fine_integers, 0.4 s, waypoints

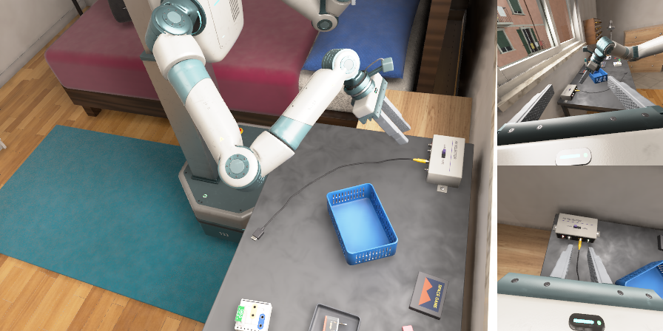R 694 -249 121, 62 0 -78, 0 -100 0, 35. L 563 90 310, 34 -92 -19, -94 -34 -4, 128. Camera 720 -1042 944, -35 55 -75, 92 35 -18
69368,-24895,12080,29672,41,10311,3500,56262,8953,30983,16122,-11765,13661,12800

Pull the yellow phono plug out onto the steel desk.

74613,-24885,3599,29681,42,10296,2900,56300,8966,30962,16115,-11767,13670,12800
